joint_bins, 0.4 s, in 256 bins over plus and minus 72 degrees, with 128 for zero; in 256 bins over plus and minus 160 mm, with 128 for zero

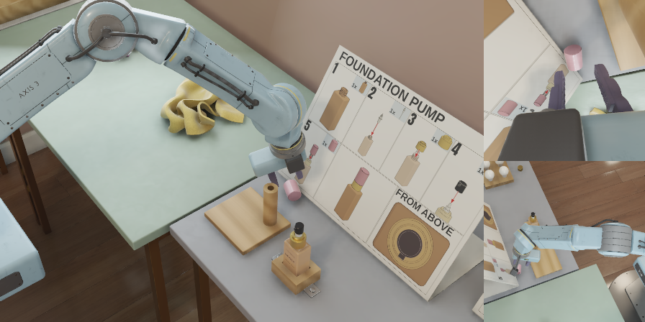R joints 10 56 -28 77 30 50 46, 672 -262 71, 26 -1 -97, -89 39 -24, 40. Torso joints 508. Camera 14 -963 1001, 44 58 -68, 79 -61 -1

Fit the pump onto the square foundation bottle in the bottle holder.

129 134 130 125 132 123 128 141 128
